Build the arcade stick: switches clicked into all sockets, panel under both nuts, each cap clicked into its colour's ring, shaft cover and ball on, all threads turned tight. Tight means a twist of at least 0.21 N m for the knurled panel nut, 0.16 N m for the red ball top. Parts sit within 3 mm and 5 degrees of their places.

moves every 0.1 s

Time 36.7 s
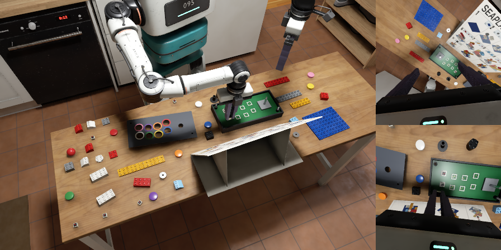C557 R543745422499600500596501528013e470679405 L586686447500600500458500409128e594617521

R530509518
R518512510500499498500
R507508504500499499500
hold
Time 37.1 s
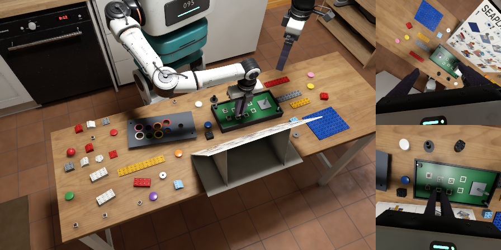C557 R552749427500600500595500530013e479680411 L586686447500600500458500409128e594617521

R500500500
hold
R500501500
R499505500
R499509500
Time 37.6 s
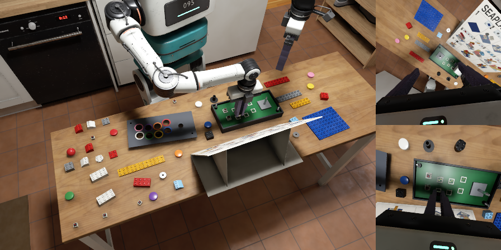C557 R552750428500600500595500531013e479680411 L586686447500600500458500409128e594617521

R499510500
R500509501
R500507501
R500505500
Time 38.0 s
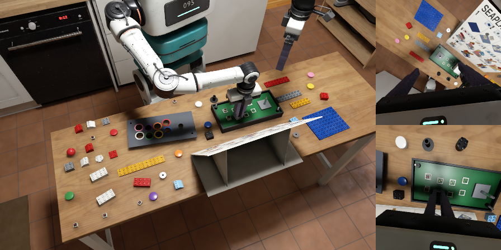C557 R552754428500600500595500531013e478682412 L586686447500600500458500409128e594617521

R500503499
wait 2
R500504500
R500507500
R500509500
